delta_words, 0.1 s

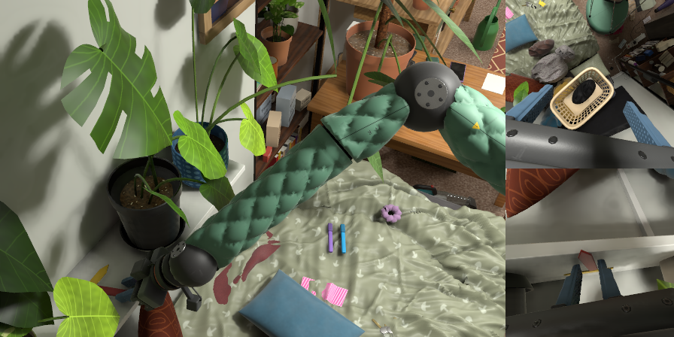R -255 952 584, -73 67 13, -18 0 -98, 26. L 318 641 156, 0 100 0, 28 0 -96, 110. Camera 2160, 0 71 70, 100 -1 0

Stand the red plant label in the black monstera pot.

R left 1 down 2 tipaway 0
